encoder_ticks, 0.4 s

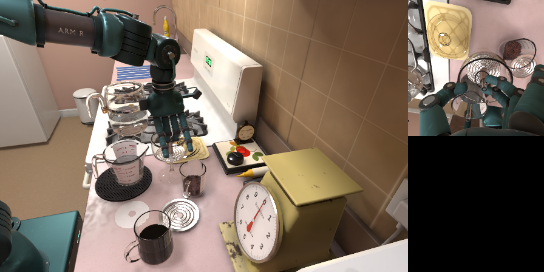R joints -20 13 101 -7 66 106, 469 185 1066, -1 5 -100, 17 -98 -5, 28, tips 0 -25 128, 35 103 129, 12 25 138, -12 17 136, -35 102 129. Camera 420 -440 1460, 21 81 -54, 97 -25 0
1824,2194,3197,1969,2794,3254,28,0,-25,128,35,103,129,12,25,138,-12,17,136,-35,102,129

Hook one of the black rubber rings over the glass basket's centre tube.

1824,2194,3198,1969,2792,3254,40,0,-26,129,35,103,129,12,43,142,-12,24,141,-35,103,129
